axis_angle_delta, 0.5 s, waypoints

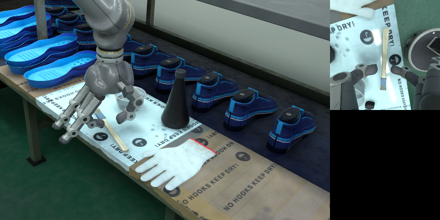R 186 -598 823, 0 0 -100, -46 89 0, 31, tips 0 -30 157, 30 121 160, 0 24 160, -30 121 160. Camera -562 -666 1325, 85 -8 -52, -4 -100 9

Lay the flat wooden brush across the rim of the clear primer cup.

position: 0.0 0.0 -0.4; rotation: 0.44 -0.37 -0.82 0.7; gripper: 2.4; thumb: 0.0 0.4 0.0; index: 0.0 0.3 -0.3; middle: 0.0 -0.3 -0.2; ring: 0.0 0.3 -0.3
